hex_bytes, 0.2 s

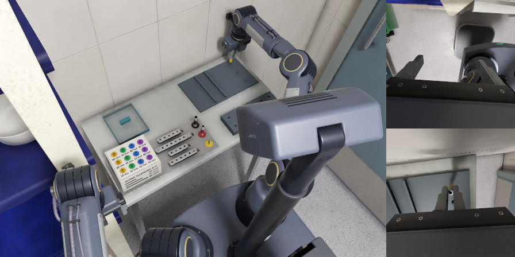R 202 1014 1027, -7 99 12, 85 0 53, 10. L -194 820 253, 0 100 0, 86 0 52, 110. Base. Camera 1944, 3 84 54, 100 -4 0

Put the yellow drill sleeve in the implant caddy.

7EC7C36D5800800800FFF800800800800800800000800800800
